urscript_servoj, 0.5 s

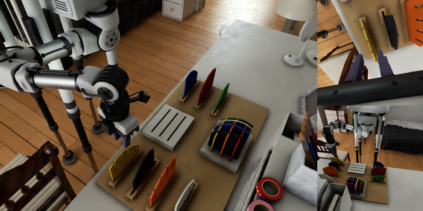R joints 105 97 -76 118 102 -99 -63, 533 -293 190, 0 0 -100, 98 -20 0, 31. Torso joints 561. Base. Camera 828 -584 773, -34 59 -73, 86 51 1
servoj([1.8272, 1.6870, -1.3336, 2.0652, 1.7887, -1.7252, -1.1038])
rq_move(184)
set_torso([0.561])
set_base([0.000, 0.000, 0.0000])

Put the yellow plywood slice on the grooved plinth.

servoj([1.8342, 1.6335, -1.3978, 2.0961, 1.7086, -1.6892, -1.2482])
